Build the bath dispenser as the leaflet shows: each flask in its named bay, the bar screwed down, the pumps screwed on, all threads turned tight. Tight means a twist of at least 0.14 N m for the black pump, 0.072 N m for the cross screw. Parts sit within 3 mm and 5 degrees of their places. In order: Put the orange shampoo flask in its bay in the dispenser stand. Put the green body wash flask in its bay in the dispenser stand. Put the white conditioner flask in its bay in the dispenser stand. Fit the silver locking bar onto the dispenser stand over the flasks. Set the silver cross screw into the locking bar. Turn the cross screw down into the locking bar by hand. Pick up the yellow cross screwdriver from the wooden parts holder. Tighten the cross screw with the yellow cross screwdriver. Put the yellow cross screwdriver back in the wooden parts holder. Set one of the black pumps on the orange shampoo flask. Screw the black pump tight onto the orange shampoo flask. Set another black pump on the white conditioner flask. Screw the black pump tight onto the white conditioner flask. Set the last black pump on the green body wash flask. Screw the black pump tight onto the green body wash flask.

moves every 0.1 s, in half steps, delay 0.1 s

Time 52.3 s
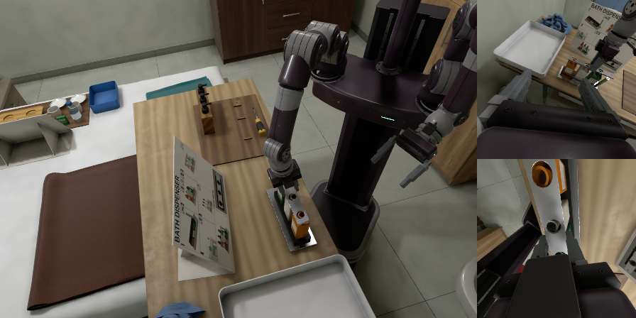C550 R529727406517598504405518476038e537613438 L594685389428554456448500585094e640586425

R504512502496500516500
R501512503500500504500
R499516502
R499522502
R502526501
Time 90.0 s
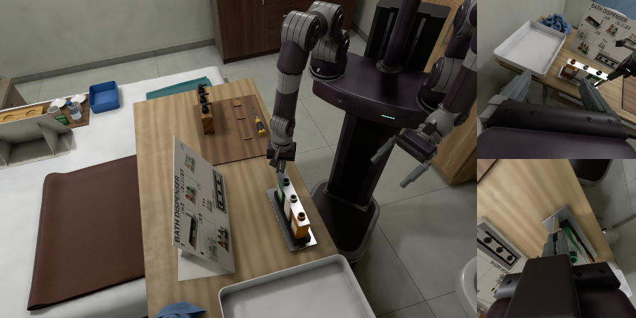C550 R523730431500600500597500475017e534606447 L594685388428554456448500585094e640586426

R501498503500418500500
R501498503500402500500
R501498503500394500500
R502498501498394499500
R500498500498396499500
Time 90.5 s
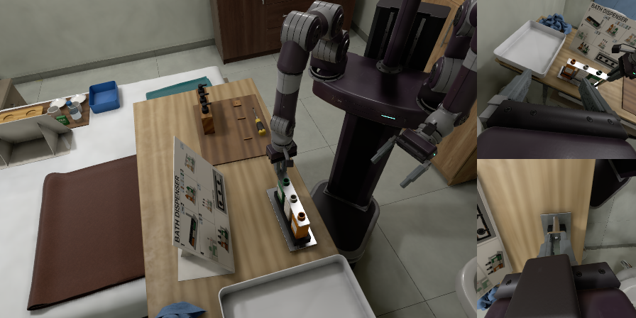C550 R523730431501600501585499553017e534606447 L594685388428554456448500585094e640586426

R500498500497394501500
R501498503499394502500
R503498504500394500500
R502498501500396500500
R502498501500396500500
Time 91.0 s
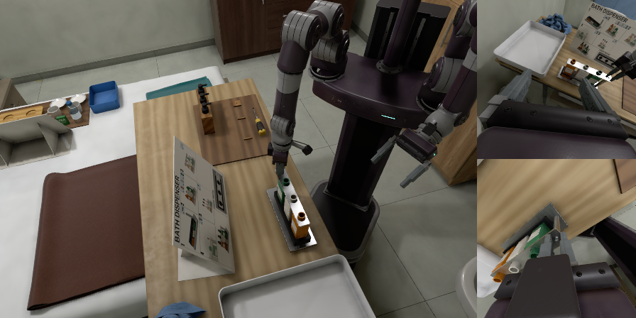C550 R524730431501600500504500600017e535606448 L594685388428554456448500585094e640586426

R501498503500394500500
R501500503500394500500
R501500503500394500500
R501498503500394500500
R502498501498394499500
